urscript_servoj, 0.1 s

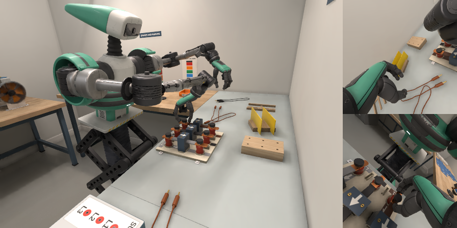R joints 95 -5 -93 74 120 -100 -108, 342 113 869, 1 -2 -100, -98 -17 -1, 35, tips 15 22 125, 23 72 125, 7 72 126, -10 40 66, -22 39 59. L joints 115 93 -91 122 91 -65 10, 461 334 992, 0 0 -100, -94 34 0, 33, tips 15 -23 124, 24 -71 126, 6 -71 125, -10 -40 66, -21 -39 60. Torso joints 200. Base. Camera 701 -630 1216, -47 81 -36, 88 48 -6
servoj([1.6613, -0.0897, -1.6178, 1.2829, 2.0905, -1.7539, -1.8932]) # right
rq_move(163) # right
set_thumb([0.015, 0.022, 0.125]) # right
set_index([0.023, 0.072, 0.125]) # right
set_middle([0.007, 0.072, 0.126]) # right
set_ring([-0.010, 0.040, 0.066]) # right
set_little([-0.022, 0.039, 0.059]) # right
servoj([2.0011, 1.6245, -1.5859, 2.1218, 1.5828, -1.1431, 0.1696]) # left
rq_move(167) # left
set_thumb([0.015, -0.023, 0.124]) # left
set_index([0.024, -0.071, 0.126]) # left
set_middle([0.006, -0.071, 0.125]) # left
set_ring([-0.010, -0.040, 0.066]) # left
set_little([-0.021, -0.039, 0.060]) # left
set_torso([0.200])
set_base([0.000, 0.000, 0.0000])

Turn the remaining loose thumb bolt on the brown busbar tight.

servoj([1.6740, -0.0371, -1.6277, 1.3836, 2.0897, -1.6644, -1.7974]) # right
set_thumb([0.015, 0.022, 0.124]) # right
set_little([-0.021, 0.039, 0.059]) # right
servoj([2.0015, 1.6270, -1.5856, 2.1225, 1.5840, -1.1429, 0.1677]) # left
rq_move(166) # left
set_thumb([0.015, -0.022, 0.125]) # left
set_little([-0.021, -0.039, 0.059]) # left
set_base([0.000, 0.000, -0.0004])
